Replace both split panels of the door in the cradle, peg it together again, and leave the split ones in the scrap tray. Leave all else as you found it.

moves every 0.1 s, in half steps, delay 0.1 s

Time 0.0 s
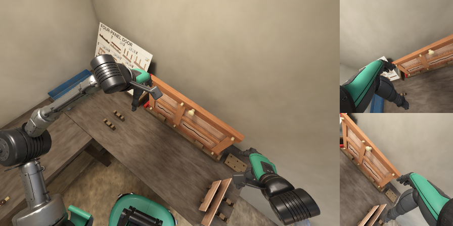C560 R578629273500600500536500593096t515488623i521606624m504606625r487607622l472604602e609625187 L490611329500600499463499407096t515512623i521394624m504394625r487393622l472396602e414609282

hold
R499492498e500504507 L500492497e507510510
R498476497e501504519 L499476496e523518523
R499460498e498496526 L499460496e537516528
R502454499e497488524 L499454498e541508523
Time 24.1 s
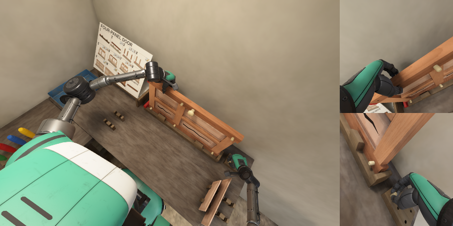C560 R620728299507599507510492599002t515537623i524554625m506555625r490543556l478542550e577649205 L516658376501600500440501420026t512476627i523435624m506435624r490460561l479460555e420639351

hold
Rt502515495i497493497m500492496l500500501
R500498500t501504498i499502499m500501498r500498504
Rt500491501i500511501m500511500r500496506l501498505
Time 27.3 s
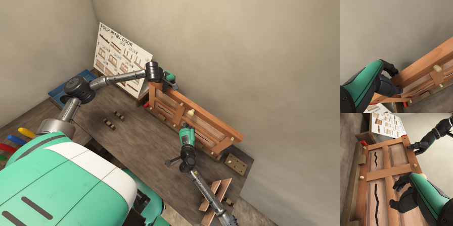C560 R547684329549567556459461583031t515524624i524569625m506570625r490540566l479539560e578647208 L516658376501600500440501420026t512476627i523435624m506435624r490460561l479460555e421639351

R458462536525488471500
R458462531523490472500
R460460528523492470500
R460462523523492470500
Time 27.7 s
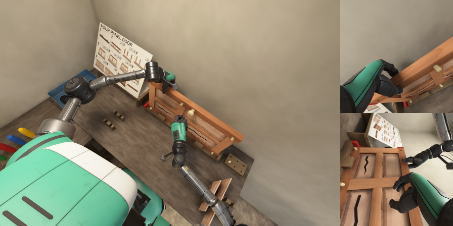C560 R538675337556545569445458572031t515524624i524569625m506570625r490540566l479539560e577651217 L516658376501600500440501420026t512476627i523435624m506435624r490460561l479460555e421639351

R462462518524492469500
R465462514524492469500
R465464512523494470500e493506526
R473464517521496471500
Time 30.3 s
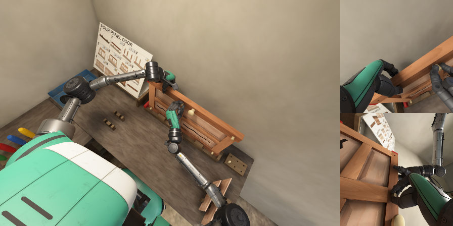C560 R533659353559499581424465555006t515534625i524554626m506555626r490540566l479539560e573654232 L516658376501600500440501420026t512476627i523435624m506435624r490460561l479460555e421639351

Rt502518493
Rt502517494i498491497m499491496r500500497l501501497
Rr500500497
Rl500500498
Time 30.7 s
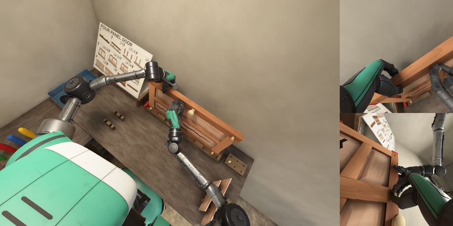C560 R533659353559499581424465555003t515537624i524554625m506555625r490540562l479539556e573654232 L516658376501600500440501420026t512476627i523435624m506435624r490460561l479460555e421639351

R500500500r500500497l500500498
R493500490
R483500477r500501497l500501498
R476500467
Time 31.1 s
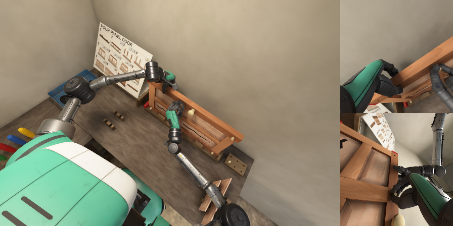C560 R533659352559499581424465555003t515537624i524554626m506554625r491540559l479540554e574655232 L516658376501600500440501420026t512476627i523435624m506435624r490460561l479460555e421639351

R476500463
R479506452497500506500t501516494i497491496r499501499l500501499
R491512444492502511500
R520524449486502521500e513486448
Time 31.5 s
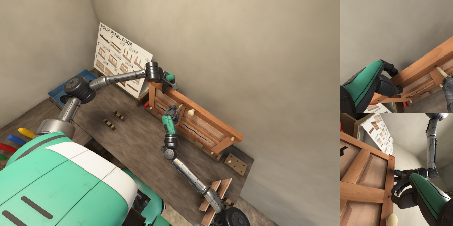C560 R528660344559501581425464555003t515537624i524554626m506554625r490541557l479541552e574656228 L516658376501600500440501420026t512476627i523435624m506435624r490460561l479460555e421639351

R550534458481504528500r500501499l500501499
R563536462477504530500
R564538464476504531500
R562536463477506533500
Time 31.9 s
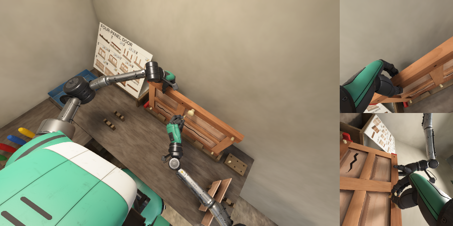C560 R536667334559522578433459562003t515537624i524554625m506554625r490542556l478542551e577652215 L516658376501600500440501420026t512476627i523435624m506435624r490460561l479460555e420639351

R559536462477508533500
R558534460477508533500
R558534460478508532500
R555534459477510530500
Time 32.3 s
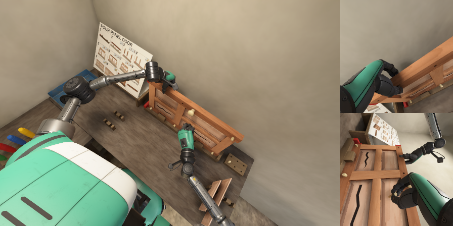C560 R549676326554548569446456572003t515537624i524554625m506554625r490542556l478542551e577647202 L516658376501600500440501420026t512476627i523435624m506435624r490460561l479460555e420639351

R553532458477512530500
R549530456477514530500
R548530454477514528500
R545528453477516528500
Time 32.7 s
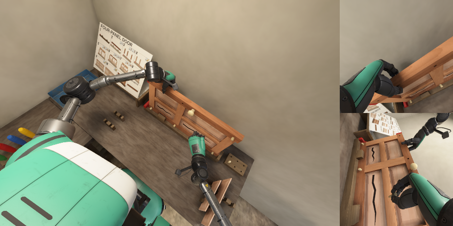C560 R560684317546569556462459583003t515537624i524554625m506554625r490542556l478542551e576642191 L516658376501600500440501420026t512476627i523435624m506435624r490460561l479460555e420639351

R543526452477518528500
R538524453476518527500
R536522452476520527500
R542526451476520527500t500515494r500501500
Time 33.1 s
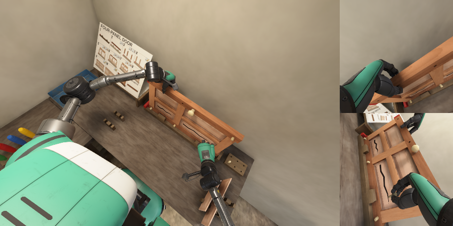C560 R568690306536586537480468593003t515537624i524554625m506554625r490542556l478542551e574638184 L516658376501600500440501420026t512476627i523435624m506435624r490460561l479460555e420639351

R553528454477520526500
R571532458477520526500
R587534463477518526500
R600534472481516524500
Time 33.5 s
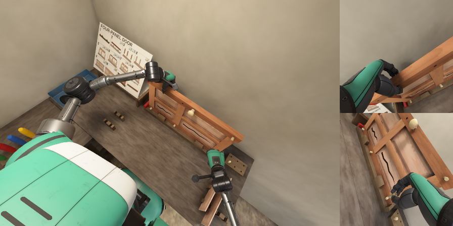C560 R579697296523596518499482598003t514537624i524554625m506554625r490543556l478542551e572636181 L516658376501600500440501420026t512476627i523435624m506435624r490460561l479460555e420639351

R608534481485512519500
R610534489488508516500e518504543
R611532496491506514500e519500549
R613528504494504510500e519508562
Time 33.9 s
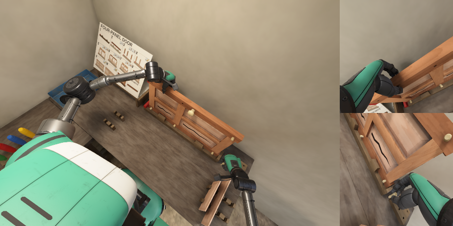C560 R601705291508600504509495599003t514537624i524554625m506554625r490543556l478542551e574637186 L516658376501600500440501420026t512476627i523435624m506435624r490460561l479460555e420639351

R612532506496504509500
R601540507498502508500
R585548507498500505500
R552548504498500501500
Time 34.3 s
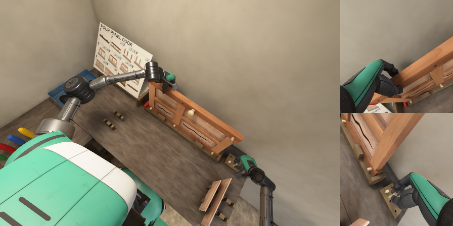C560 R623712292500600501511499599003t514537624i524554625m506554625r490543556l478542551e578640200 L516658376501600500440501420026t512476627i523435624m506435623r490460561l479460555e420638350

R522542502
R504524500
R499508498
hold
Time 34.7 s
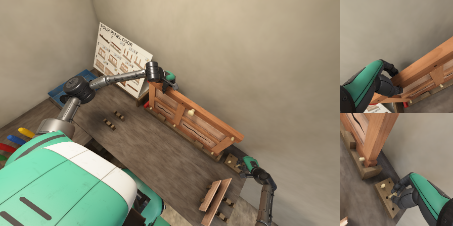C560 R630720293499600500511500599003t514537624i524554625m506554625r490543556l478542551e578646209 L516658376501600500440501420026t512476627i523435624m506435623r490460561l479460555e420638350

hold
R499508498505500497500
R498514496512500496500
R497514495510500497500
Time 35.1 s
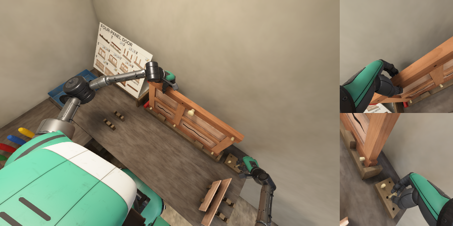C560 R630721293500600501511499599003t514537624i524554625m506554625r490543556l478542551e578646208 L516658376501600500440501420026t512476627i523435624m506435623r490460561l479460555e420638350

R498508496505500497500
R500508500
R500510500
R500512500
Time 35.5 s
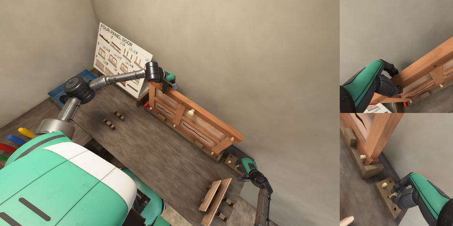C560 R630723292502600506511494599003t514537624i524554625m506554625r490543556l478542551e577647206 L516658376501600500440501420026t512476627i523435624m506435623r490460561l479460555e420638350

R500510500
R500506500
hold
hold
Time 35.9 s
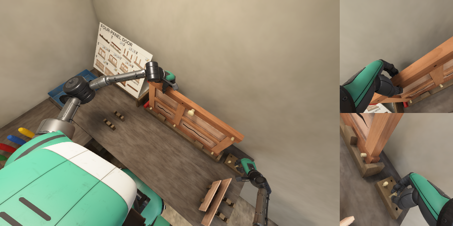C560 R630725292502600506511494599003t514537624i524554625m506554625r490543556l478542551e577648206 L516658376501600500440501420026t512476627i523435624m506435623r490460561l479460555e420638350

Rt500515495i498490496
R499500498
R499506498
R500512500
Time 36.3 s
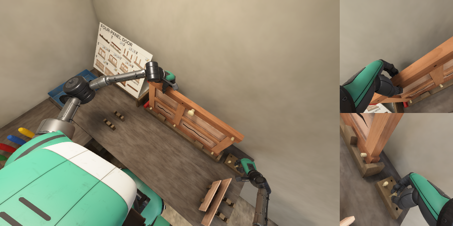C560 R629726292502600506511494599003t514536624i524553625m506554625r490543556l478542551e577649206 L516658376501600500440501420026t512476627i523435624m506435623r490460561l479460555e420638350

R500514500
R500512500
R500508500
hold
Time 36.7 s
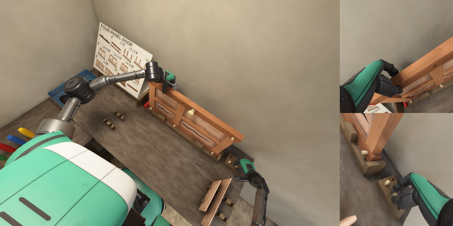C560 R630728292502600506511494599002t514536624i524553625m506554625r490543556l478542551e577650207 L516658376501600500440501420026t512476627i523435624m506435623r490460561l479460555e420638350

hold
Rt500508498i498495498m500496498
R500500500t500499500i500499500m500499500
R500498500i500501500m500501500
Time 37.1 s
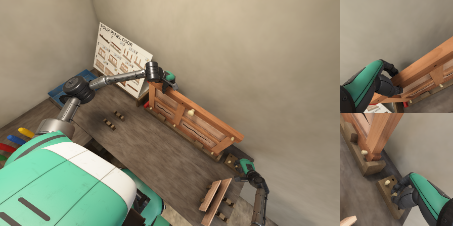C560 R629728293502600506511493599003t514536624i524553625m506555625r490543556l478542551e577650207 L516658376501600500440501420026t512476627i523435624m506435623r490460561l479460555e420638350

Rt500499500i500502500m500502500
R499496498t500499500i500502500m500503500
Rt500498500i500503500m500503500
R500496500t501491500i501512500m500510500r500498503l501498502
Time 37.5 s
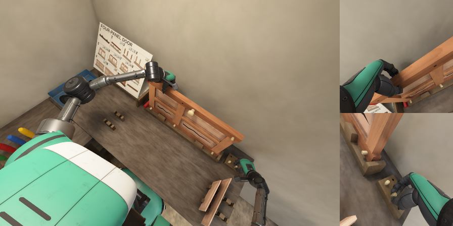C560 R629728292502600506511494599008t514534624i524556625m505557625r490543556l478542551e577650207 L516658376501600500440501420026t512476627i523435624m506435623r490460561l479460555e420638350

R500494500t501489500i500514500m500512500r500497504l500499503
R500478500t501493500i499510500m501509500r500498506l501498505
R496460497502500499500i499504500l500499504e505474479
R490446494509498491500
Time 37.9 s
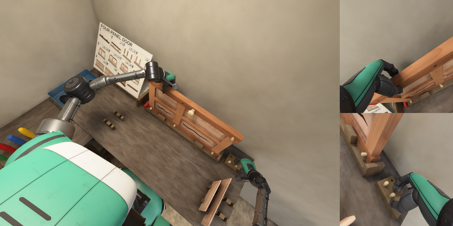C560 R629725292502600506511493599030t515524624i524569625m506569625r490540561l479540555e577649206 L516658376501600500440501420026t512476627i523435624m506435623r490460561l479460555e420638350

R483440493516492483500r500500502l500500502
R476440493520490478500r500500502
R469446494522488473500r500500502l500500502
R466450495523488470500r500500502
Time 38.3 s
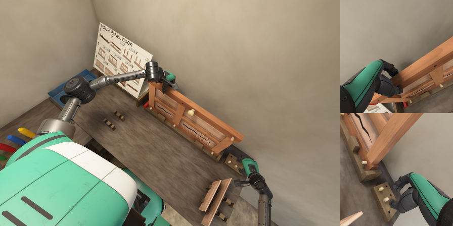C560 R626713291515597518504481598030t515524624i524569625m506569625r490540564l478540558e577643195 L516658376501600500440501420026t512476627i523435624m506435623r490460561l479460555e421639351

R465452498520486469500r500500502
R463454499520488469500
R461454498519488467500l501499501
R457456500516488467500
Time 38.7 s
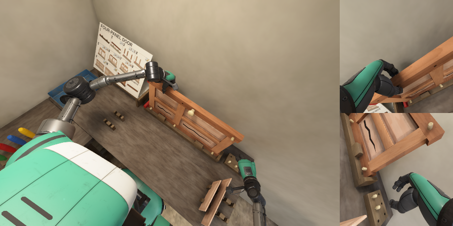C560 R619702292534587535489467594030t515524624i524569625m506569625r490540566l478540559e573639183 L516658376501600500440501420026t512476627i523435624m506435623r490460561l479460555e420639351

R456456503513488466500
R454458504511490465500
R451456506511490465500
R449458507511490465500
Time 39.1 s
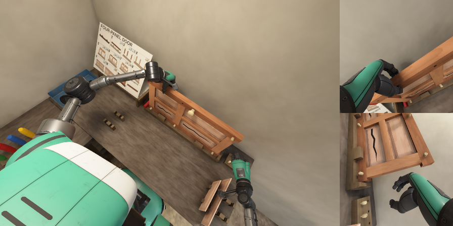C560 R611693292551572546472463589030t515524624i524569625m506569625r490540566l479539560e569636175 L516658376501600500440501420026t512476627i523435624m506435623r490460561l479460555e421639351

R447458508510490463500
R448458509510490463500
R450458508513490464500
R454456506516488467500
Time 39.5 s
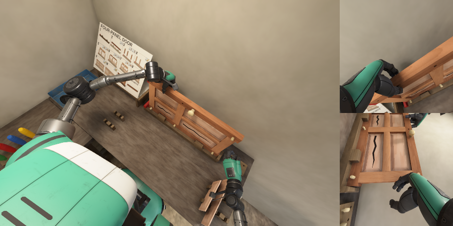C560 R601683294564553555457466583030t515524624i524569625m506569625r490540566l479539560e566633171 L516658376501600500440501420026t512476627i523435624m506435623r490460561l479460555e421639351

R455456508519486467500
R459452508520486469500
R461452507522484473500
R465452507524482473500
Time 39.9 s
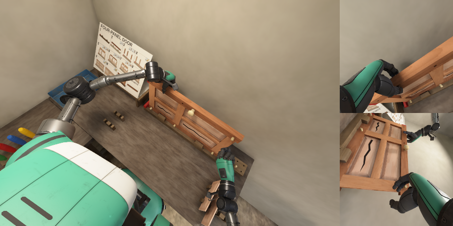C560 R592672296568528567441467574030t515524624i524569625m506569625r490540566l479539560e565631169 L516658376501600500440501420026t512476627i523435624m506435623r490460561l479460555e421639351

R470454507525482475500
R479456516525482480500
R493460524523484483500
R508476532513488491500
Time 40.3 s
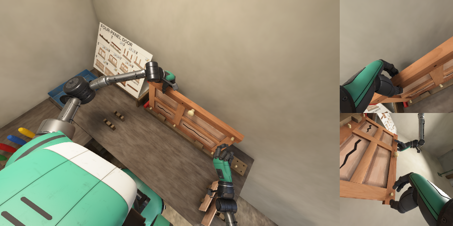C560 R586662299562504579427465559030t515524624i524569625m506569625r490540566l479539560e565632169 L516658376501600500440501420026t512476627i523435624m506435623r490460561l479460555e421639351

R517490532
R515496519502500499500
R506498506
hold
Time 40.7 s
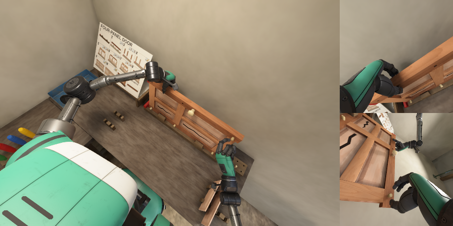C560 R589660304559499581424465555030t515524624i524569625m506569625r490540566l479539560e568635174 L516658376501600500440501420026t512476627i523435624m506435623r490460561l479460555e420639351

hold
hold
hold
R504502507t500505500i500495500m500495500
R508502514498498501500
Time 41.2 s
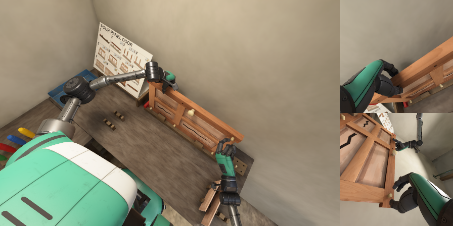C560 R589660304559499581424465555030t515524624i524569625m506569625r490540566l479539560e568635174 L516658376501600500440501420026t512476627i523435624m506435623r490460561l479460555e420639351

R511500521i500495500m500495500
R515500524497500499500t500504500i500495500m500495500
R513500520t500504500i500495500m500495500
R509500513t500504500i500494500m500495500
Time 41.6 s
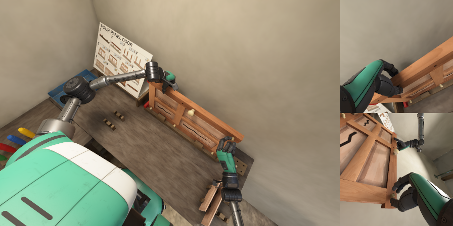C560 R591660308559500581424465555019t515530624i524563626m506563625r490540566l479539560e570637177 L516658376501600500440501420026t512476627i523435624m506435623r490460561l479460555e420639351

R506500506t500504500i500494500m500495500
Rt500504500i500494500m500495500
Rt500504500i500494500m500495500
Rt500501499i499498499m500499499
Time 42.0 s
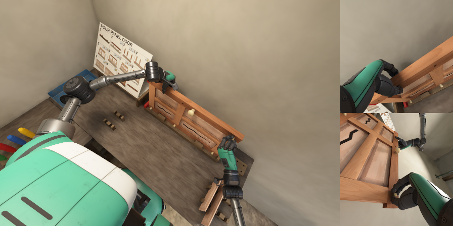C560 R592660310559500581424466555008t515534625i524556626m507557626r490540566l479539560e571638178 L516658376501600500440501420026t512476627i523435624m506435623r490460561l479460555e421639351

Rt500508497i499497498m499496497r500500499l500500499
Rt501515495i498495497m499494496r500500497l500500497
Rt501512496i499496498l501500497
Rm500495498r500500497
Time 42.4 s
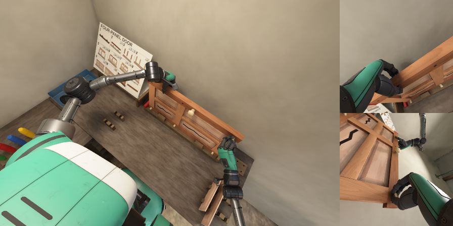C560 R592660310559500581424466555004t515536624i524554625m506556625r490540565l479539559e571638178 L516658376501600500440501420026t512476627i523435624m506435623r490460561l479460555e421639351

R494498494t500510497r500500497l501501497
R486498482r500500497
R479500473r500500497l500500498
R476500467r500500497l500500498
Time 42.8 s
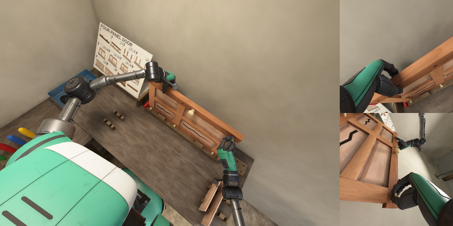C560 R591660308559500581424466555004t516536624i524554625m506556625r490540561l479540555e570637177 L516658376501600500440501420026t512476627i523435624m506435623r490460561l479460555e421639351

R476498463499500503500
R476498454497502506500
R489498458491504514500t499509497m500494497r500501498l500501498
R515496474484508522500
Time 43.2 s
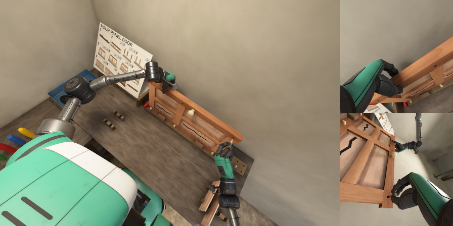C560 R586660300559503581425465556004t516536624i524554625m506556625r491540559l479540553e566632170 L516658376501600500440501420026t512476627i523435624m506435623r490460561l479460555e420639351

R536496487481512528500
R544498493480512531500r499501499l500501499
R544498493480512531500
R544500493479512529500
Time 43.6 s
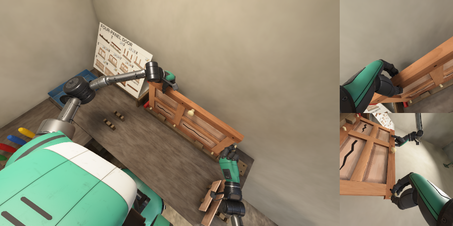C560 R592661296562524575437459566004t516536624i524554625m506556625r490541557l479541551e563628166 L516658376501600500440501420026t512476627i523435624m506435623r490460561l479460555e420639351

R544504493479512529500r500502499
R544508493480514531500
R544510493481514528500
R536512495484510522500
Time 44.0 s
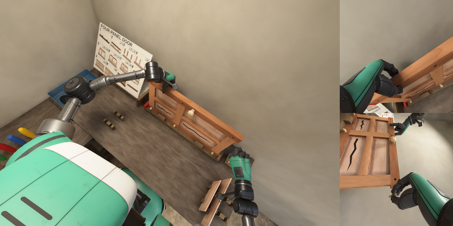C560 R601663294561548563453458577004t516536624i524554625m506556625r490543556l478541551e563628166 L516658376501600500440501420026t512476627i523435624m506435623r490460561l479460555e421639351

R528512494487508518500
R528512494488508520500
R536520495485508524500
R542530494481510528500
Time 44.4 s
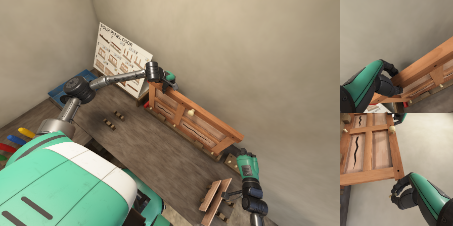C560 R607666293556564553465461585004t516536624i524554625m506556625r490543556l478541551e564629168 L516658376501600500440501420026t512476627i523435624m506435623r490460561l479460555e421639351

R546540494479512529500t498510496
R548548493479514529500t498510497
R548554493479514529500t498511496m499493497
R548560493480514531500t499510497i499496499
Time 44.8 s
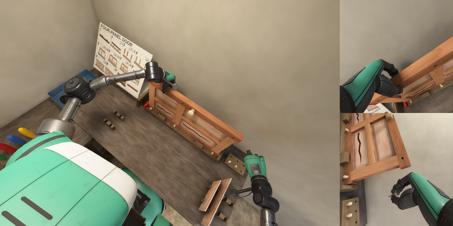C560 R616675291544581539479467592004t515536624i524554625m506556625r490543556l478541551e568633174 L516658376501600500440501420026t512476627i523435624m506435623r490460561l479460555e420639351

R548564493480512531500t499512496
R546568494479512529500t499514495i499495498m500492496
R547570495479512529500i499494498m500491496
R549572494479514529500
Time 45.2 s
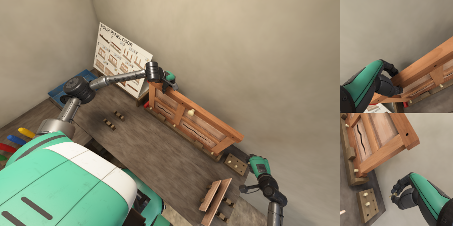C560 R626689289527594522494479598003t515537624i524554625m505556625r490543556l478541551e573639184 L516658376501600500440501420026t512476627i523435624m506435623r490460561l479460555e420639351

R548574493479514529500
R546578494480512526500
R540582495483510523500
R531582495485510519500
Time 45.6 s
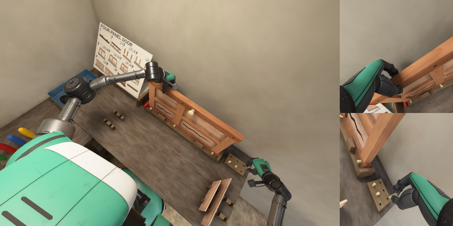C560 R635705287507600506506494600003t515537624i524553625m506556625r490543556l478541551e577647199 L516658376501600500440501420026t512476627i523435624m506435623r490460561l479460555e420639351

R518566495
R507544496496502502500
R503522496
hold
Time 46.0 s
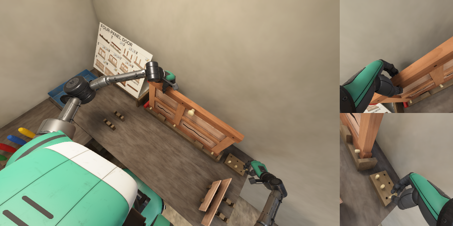C560 R639719286498600499510501599003t515537624i524553625m506556625r490543556l478541551e577653211 L516658376501600500440501420026t512476627i523435624m506435623r490460561l479460555e421639351

hold
R499500498
R498506496506500499500
R496512493513500495500
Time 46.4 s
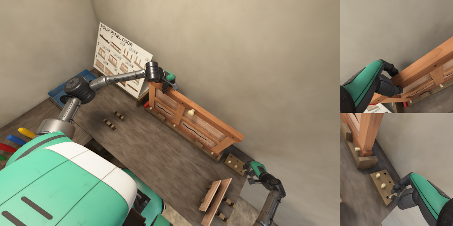C560 R639720286499600499510501599003t515537624i524553625m506556625r490543556l478541551e577653211 L516658376501600500440501420026t512476627i523435624m506435623r490460561l479460555e420639351

R496512493512502496500
R498506496507500496500
R498508501504500498500
R498510501
